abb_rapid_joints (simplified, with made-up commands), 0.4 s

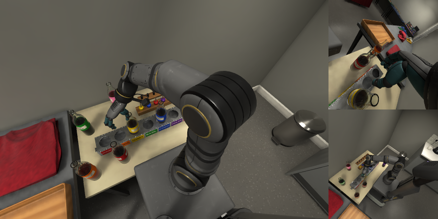R joints -29 -2 -16 123 41 65 -108, 328 170 237, 0 0 -100, -20 98 0, 46, tips 13 9 104, 18 68 105, 3 69 105. Torso joints 532. Base. Camera 4 128 733, 51 -24 -83, -43 -90 0
MoveAbsJ [-29.4,-2.0,-16.4,122.9,40.9,64.6,-108.5], v10, fine, tool0;
g_MoveTo 46.1;
Set_thumb [12.6,9.5,104.4];
Set_index [18.1,67.9,105.0];
Set_middle [2.9,68.5,105.4];
Set_torso [532.3];
Set_base [0.0,0.0,0.0];

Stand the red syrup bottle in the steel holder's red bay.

MoveAbsJ [-35.5,-7.5,-9.1,127.4,40.8,62.0,-103.7], v200, fine, tool0;
g_MoveTo 46.2;
Set_thumb [12.6,9.6,104.4];
Set_index [18.0,67.6,104.9];
Set_middle [3.0,68.1,105.4];
Set_base [-0.1,0.1,0.0];
